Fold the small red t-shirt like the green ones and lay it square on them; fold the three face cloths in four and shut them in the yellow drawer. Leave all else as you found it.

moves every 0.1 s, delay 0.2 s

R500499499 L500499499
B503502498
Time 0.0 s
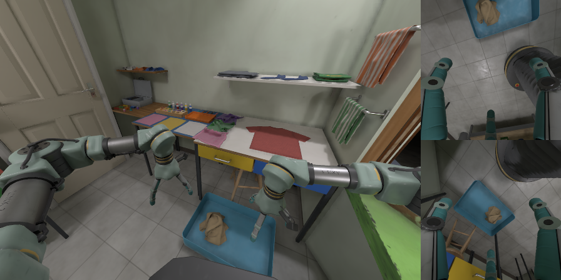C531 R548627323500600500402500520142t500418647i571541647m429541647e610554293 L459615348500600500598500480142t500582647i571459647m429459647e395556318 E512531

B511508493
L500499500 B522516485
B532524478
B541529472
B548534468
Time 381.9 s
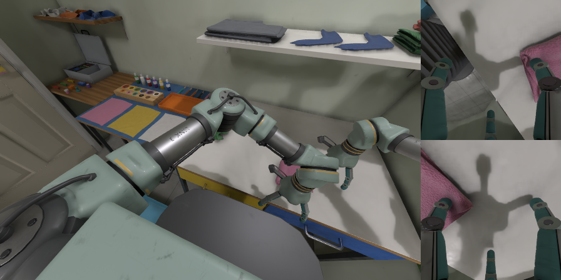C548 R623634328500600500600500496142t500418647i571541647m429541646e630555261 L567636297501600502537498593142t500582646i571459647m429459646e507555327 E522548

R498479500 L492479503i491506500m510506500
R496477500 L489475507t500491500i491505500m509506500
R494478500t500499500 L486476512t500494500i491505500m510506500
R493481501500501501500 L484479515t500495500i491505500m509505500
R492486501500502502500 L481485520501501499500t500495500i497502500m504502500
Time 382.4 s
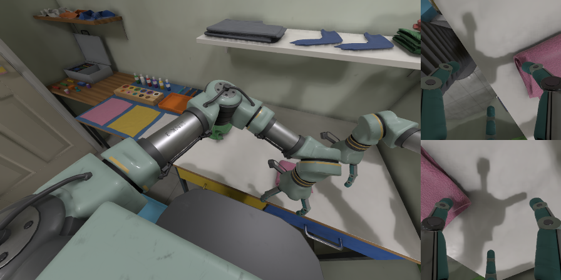C548 R622628328500600500600500496142t500419647i571541647m429541646e630551260 L564629299500600501537499593119t500568647i559466647m442466647e504550329 E522548

R491490503500503502500 L480489524t500494500i497502500m503502500
R489493503500503502500 L478493526502501499500t500502500i498502500m503502500
R488494503 L477495527t500495501i487508500m514508500
R488495502500502502500 L476495527502500499500t500497500i498501500m501500500
R489495502501502502500 L476495527502500499500t500494500i495503500m505503500
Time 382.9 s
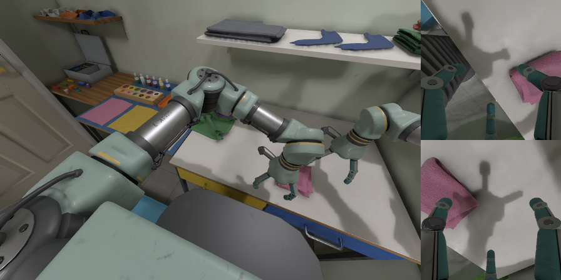C548 R618623329497600500600503493142t500418647i571541647m429541646e630549261 L556623309501600502538498592104t500562647i552470647m450471647e494545335 E522548

R489495502501502502500 L476495527t500499499i505497499m494497499
R489495503501502502500 L476495527502501500500
R489495503500503502500 L476495527m495497500
R489495503 L477495527502501499500
R489495502500502501500 L477495527502500499500
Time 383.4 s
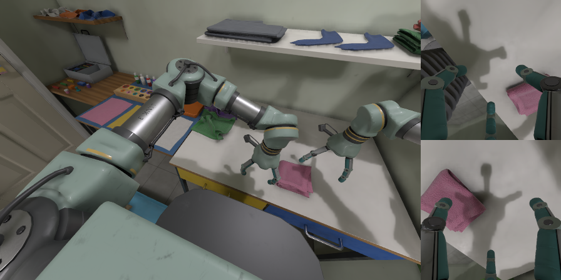C548 R614621331494600501599506490142t500418647i571541647m429541646e630548261 L545622322502600505539495592098t500558646i549472647m451472646e482542340 E522548

R489495503500502502500 L477495527502500499500
R489495503500503502500 L476495527502500500500
R489495503500503502500 L476495527502501499500
R489495502501502502500 L476495527
R489495502501502502500 L476495528502500499500
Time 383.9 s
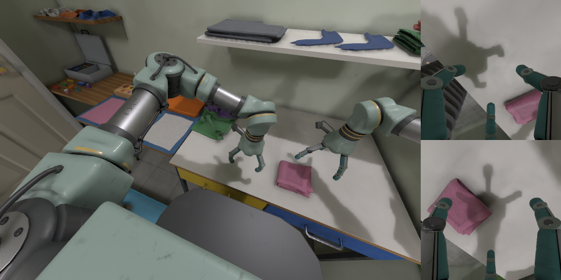C548 R609620332492600501599508486142t500418647i571541647m429541646e629548263 L535620335503600508539492592101t500558646i550471646m449471647e469539344 E522548

R489495502 L477495528502500500500
R488495503500502501500 L477495527502500499500
R488494503500503502500 L477495527502501499500
R488495503 L476495527
R488495502500502502500 L477496528502501500500
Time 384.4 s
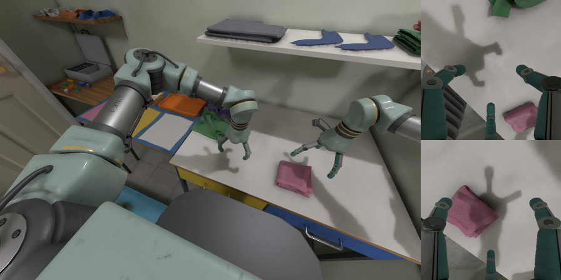C548 R605618334489599502598511483142t500418647i571541647m429541646e628548264 L525618348505599510540489591101t500558646i550471646m449471647e456538345 E522548

R486496503500502502500 L478497528502500499500
R485496504501503502500 L478499528503500499500
R483496504501504503500 L478500528503500499500
R481496504501504503500 L479501528503501499500
R480496505501504503500 L480502528503501499500
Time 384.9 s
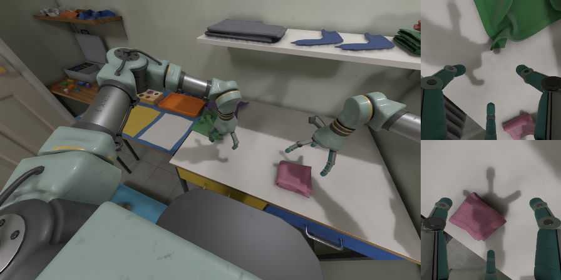C548 R599617336486599503597514479142t500418647i571541647m429541646e627548266 L515617361506599513540485590101t500558646i550471646m449471647e445537345 E522548

R479497505501504503500 L480503529503501499500
R479497505501504503500 L479503529503501499500
R480497505501504503500 L480503529503501498500
R480497505501504503500 L480503529503501498500
R480496505501504503500 L480503529503500498500
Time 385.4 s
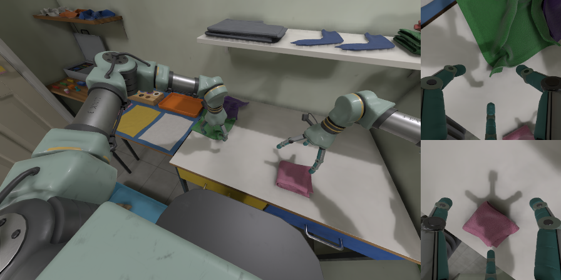C548 R590616338481598505594519472142t500418647i571541647m429541646e625550269 L506619374508598517541481589101t500558646i550471646m449471647e437539344 E522548

R479497505501504503500 L480503529504500499500
R479497505502503503500 L480503528504501499500
R480497505501503503500 L481503528503501499500
R482497504501503503500 L482502525503501499500
R484497503501503502500 L485502522
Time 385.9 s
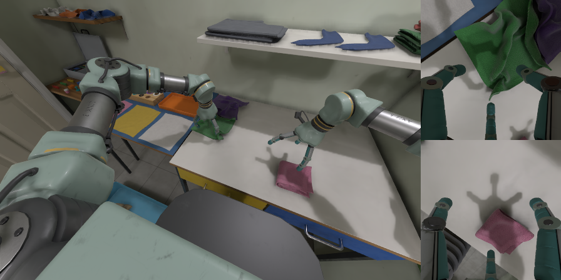C548 R581615341478597508592524468142t500418647i571541647m429541646e623551272 L498621387510597521542476588101t500558646i550471646m449471647e431542343 E522548

R488498502501503502500 L488501516502500499500
R492498501 L493500511
R496498500 L496499505
hold
hold
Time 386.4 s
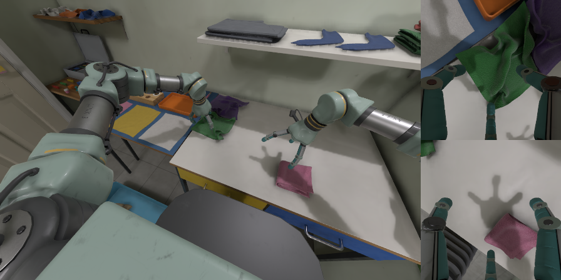C548 R575614343475596510589527464142t500418647i571541647m429541646e621552274 L491622397512596524542473587101t500558646i550471646m449471647e429545343 E522548

hold
R500499499
hold
hold
R501499499
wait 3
L500503500
L501507501e508504502
L502513502
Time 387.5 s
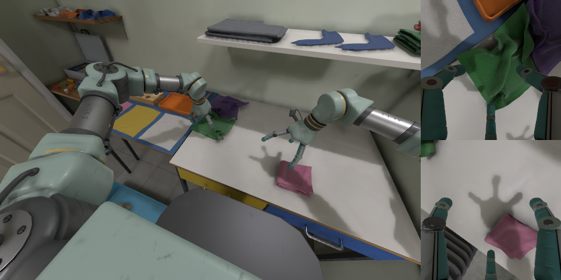C548 R575614343475596510589527464142t500418647i571541647m429541646e621552274 L491622397512596524542473587101t500558646i550471646m449471647e429545343 E522548

L502516503
L501519503
L501520503
L501517502
L501515500
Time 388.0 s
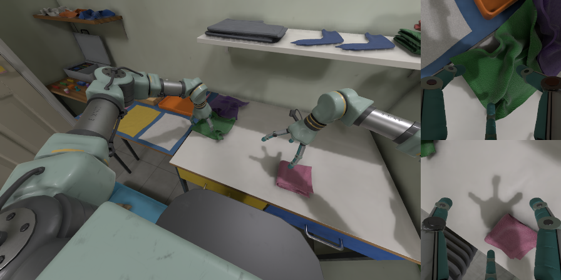C548 R575614343475596510589527464142t500418647i571541647m429541646e621552274 L492628399512596524542473587101t500558646i550471646m449471647e431548344 E522548

L500510499
L500508498
hold
Lm501500500
Li499500501
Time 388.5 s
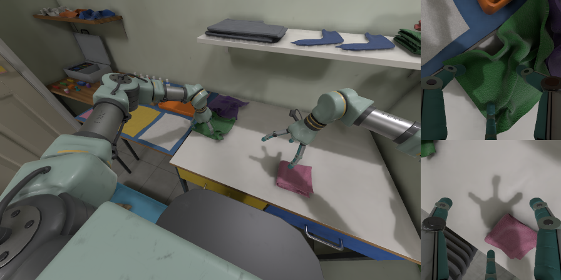C548 R575614343475596510589527464142t500418647i571541647m429541646e621552274 L492635400512596524542473587101t500558646i551471646m449471647e433552344 E522548

Li499499501
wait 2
L498501493
L496501487501499500500i498499500
L494502479
L493501473500498500500
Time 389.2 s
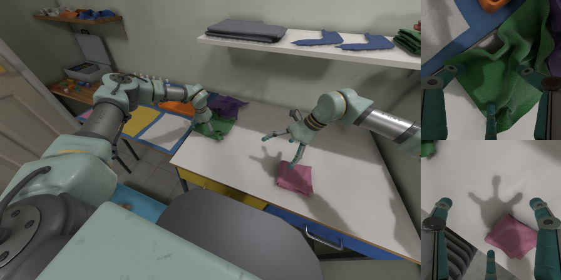C548 R575614343474596510589527464142t500418647i571541647m429541646e621552274 L492635399512596524542473586100t500558646i551472647m450472647e433552344 E522548

L493501469500498500500
L493501468500497500500m499497500
L493501469500497500500i500497500m499496500
L492501469
L492501469499498500500
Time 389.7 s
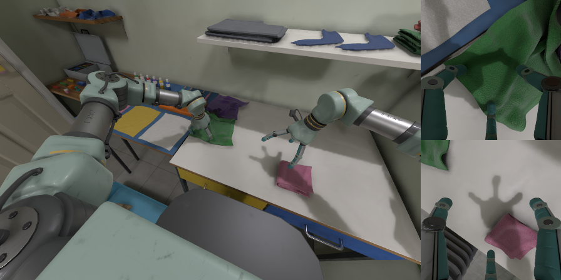C548 R575614343474596510589527464142t500418647i571541647m429541646e621552274 L490635387511596526539472588098t500558646i550472647m451473646e426551343 E522548

L492501468499498500500i500497500m498496500
L492501468500497500500e492499497
L493501469500497500500m498496500e492498497
L493501469
L493502469499498500500
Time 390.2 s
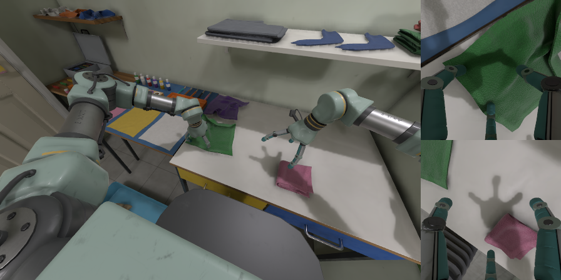C548 R575614343474596510589527464142t500418647i571541647m429541646e621553274 L487635374511596526536472589100t500558646i550471647m450471646e419550340 E522548

L492502468499498500500i501497500
L492501469500497500500
L493501471
L494502475500498500500
L495502481
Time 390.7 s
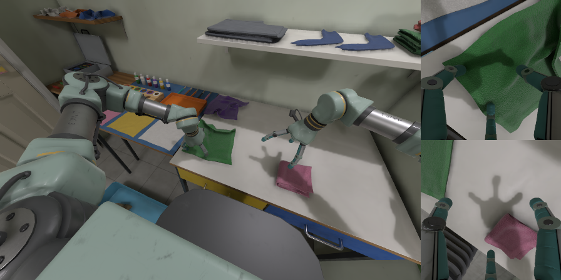C548 R575614343474596510589527464142t500418647i571541647m429541646e621552274 L484635361510596526533472590101t500558646i550471646m449471646e414549339 E522548

L496502486
L497502491m500497500
Li500498500
hold
Li500498501m500497501
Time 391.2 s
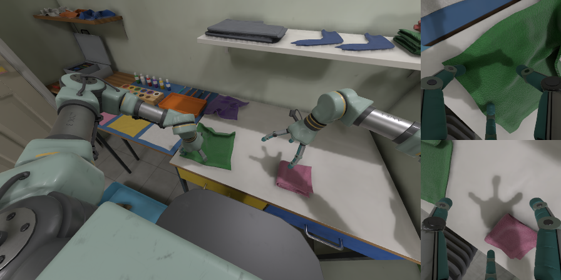C548 R575614343475596510589527464142t500418647i571541647m429541646e621552274 L482635355510596526532472591101t500558646i550471646m449471646e412550338 E522548

hold
hold
Lm501498500
hold
hold
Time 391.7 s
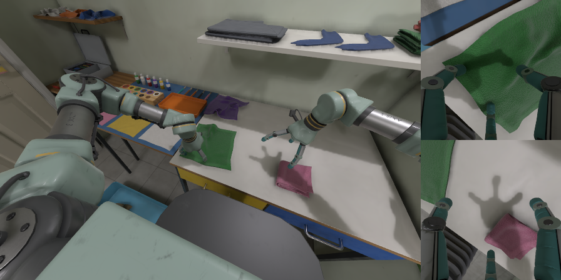C548 R575614343475596510589527464142t500418647i571541647m429541646e621552274 L482635355510596526532472591100t500558646i550471647m449471647e412550338 E522548

Li500497500
L499501498
L499496498500499500500
L499489497
L499480498i500498499e499486499
L500473499i500501499m500500499
L500472499m500502500
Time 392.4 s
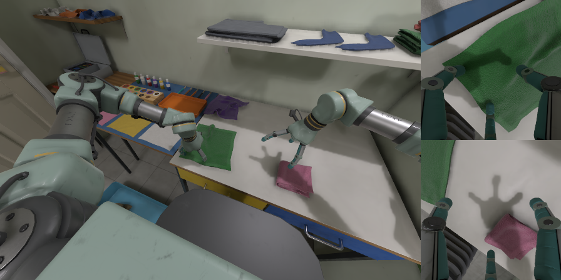C548 R575614343475596510589527464142t500418647i571541647m429541646e621552274 L482633355509596526531473591101t500558646i550469647m450469647e412549337 E522548

R500499498 L500476498i500502500
L500482499
L500488500
L500493499
hold
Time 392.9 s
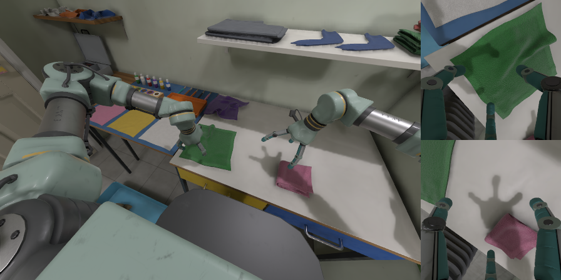C548 R575614343475596510589527464142t500418647i571541647m429541646e621553274 L482623355510596526531472591100t500558646i550471646m450471647e411542336 E522548

hold
hold
B501501500
B506509500
B514522500
B522535500
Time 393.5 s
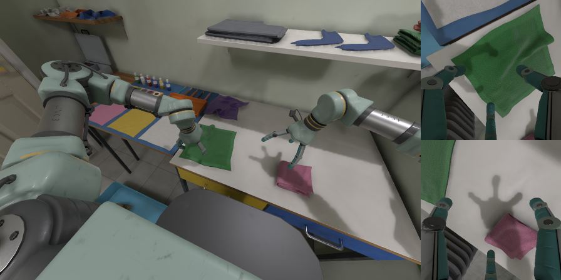C548 R575614343474596510589528464142t500418647i571541647m429541646e621553274 L482622355509596526531472591100t500558646i550471646m450471647e410542336 E522548

B526542500
B525541500
B520532500
B511517500
hold
